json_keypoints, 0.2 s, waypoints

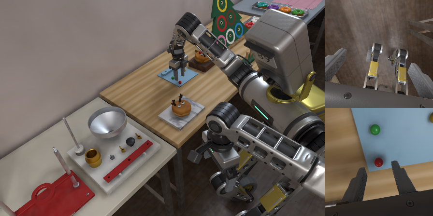R 173 -609 56, 0 0 -100, -90 -44 0, 44. L 374 153 282, 0 0 -100, 0 -100 0, 110. Base. Camera 610 500 909, -20 -71 -67, -93 35 -9
{"right": {"points": [172.5, -609.9, 176.1, 201.5, -595.2, 56.2, 143.7, -623.7, 56.0]}, "left": {"points": [373.7, 152.9, 401.7, 373.8, 87.9, 281.7, 373.7, 217.9, 281.6]}, "base": [0.0, 0.0, 0.000]}

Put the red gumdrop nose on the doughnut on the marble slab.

{"right": {"points": [173.0, -610.0, 173.8, 202.3, -595.8, 53.8, 144.5, -624.3, 53.7]}, "left": {"points": [373.7, 153.0, 401.7, 373.8, 88.0, 281.7, 373.7, 218.0, 281.7]}}
